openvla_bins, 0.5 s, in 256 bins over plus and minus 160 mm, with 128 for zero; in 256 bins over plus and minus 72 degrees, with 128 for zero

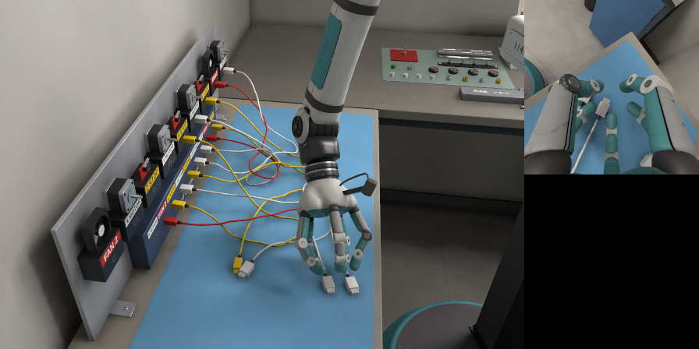R 126 157 855, 11 97 -20, -97 15 20, 48, tips 0 -32 147, 31 -10 146, 19 26 147, -19 26 147, -31 -10 147. Camera 688, -1 -81 -59

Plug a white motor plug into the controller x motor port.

123 135 132 129 128 128 78 128 128 128 128 128 128 128 128 128 128 128 128 128 128 128
